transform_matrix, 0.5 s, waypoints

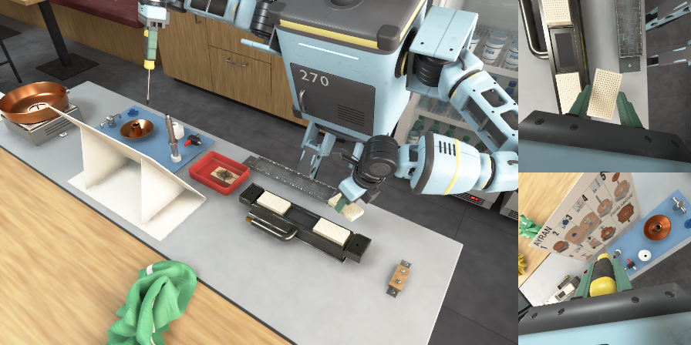R 394 -408 380, 32 1 -95, -46 -87 -16, 29. L 337 187 97, -10 -28 -96, -95 32 1, 45. Base. Camera 1005 387 802, -60 -43 -67, -57 82 -1
right matrix: 0.828 -0.458 0.324 0.394 -0.486 -0.874 0.008 -0.408 0.280 -0.164 -0.946 0.380; gripper: 0.029
left matrix: -0.301 -0.948 -0.103 0.337 -0.907 0.318 -0.278 0.187 0.296 0.010 -0.955 0.097; gripper: 0.045
base: 0.000 0.000 0.000

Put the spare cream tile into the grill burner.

right matrix: 0.828 -0.457 0.325 0.394 -0.486 -0.874 0.009 -0.408 0.280 -0.165 -0.946 0.381; gripper: 0.000
left matrix: 0.007 -1.000 -0.004 0.400 -0.950 -0.005 -0.311 0.105 0.311 0.006 -0.950 0.088; gripper: 0.041
